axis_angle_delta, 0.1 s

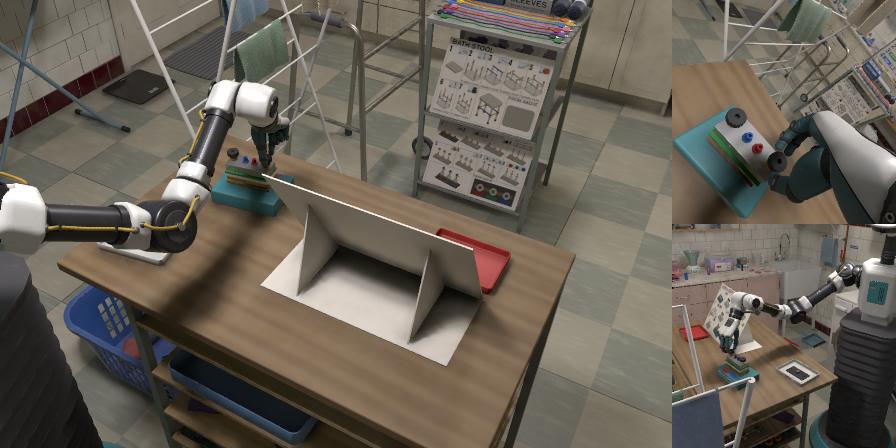R 597 -465 135, -1 0 -100, 100 6 -1, 30, tips 16 25 124, 24 69 125, 7 69 125, -10 41 61, -22 41 54. Base. Camera -614 -804 993, 75 11 -65, 14 -99 -1

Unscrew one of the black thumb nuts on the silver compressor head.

position: 0.1 0.1 0.0; rotation: 0.00 -0.01 -1.00 27.5; gripper: 3.1; thumb: -0.1 -0.1 0.0; index: 0.0 0.1 0.0; middle: 0.0 0.0 0.0; ring: 0.0 0.0 0.3; little: 0.1 -0.1 0.3
base: 0.0 0.0 0.0
